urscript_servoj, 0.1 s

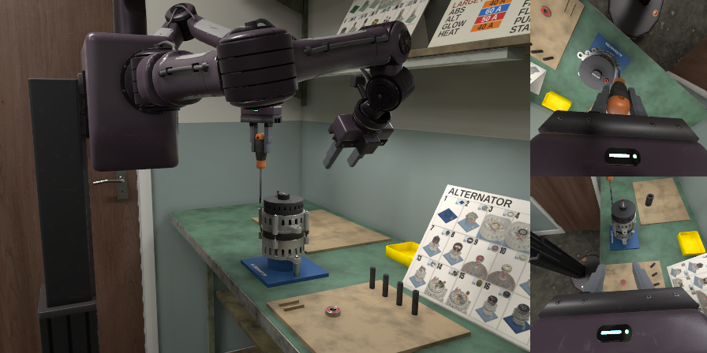R joints 93 81 -83 105 -77 43 33, 432 -270 366, 0 71 -71, 100 0 0, 50. L joints 139 28 -125 118 -63 33 -153, 415 113 355, 0 0 -100, -53 85 0, 33. Torso joints 887. Base. Camera -87 -1055 494, 40 90 -17, 91 -40 0
servoj([1.6276, 1.4216, -1.4436, 1.8317, -1.3489, 0.7559, 0.5680]) # right
rq_move(140) # right
servoj([2.4322, 0.4937, -2.1841, 2.0596, -1.0931, 0.5808, -2.6761]) # left
rq_move(179) # left
set_torso([0.887])
set_base([0.000, 0.000, 0.0000])

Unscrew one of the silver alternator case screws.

servoj([2.4304, 0.4878, -2.1891, 2.0557, -1.0876, 0.5799, -2.7104]) # left
rq_move(201) # left
set_base([0.000, 0.000, 0.0002])
